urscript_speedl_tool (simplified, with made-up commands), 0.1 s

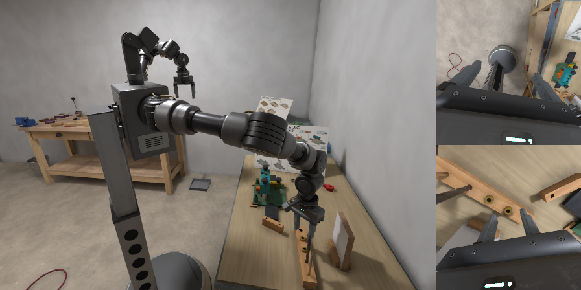R 283 602 612, 0 100 0, -54 0 84, 49. L -211 202 1327, 0 100 0, 90 0 -44, 110. Base. Camera 691, -2 37 93, 100 5 0

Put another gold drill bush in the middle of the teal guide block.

right: speedl(in_tool([0.002, -0.007, 0.065, 0.00, 0.00, 0.00]), a=5)
right: rq_move(183)
left: speedl(in_tool([0.000, 0.000, 0.000, 0.00, 0.00, 0.00]), a=5)
left: rq_move(0)
set_base([0.000, 0.000, 0.00])
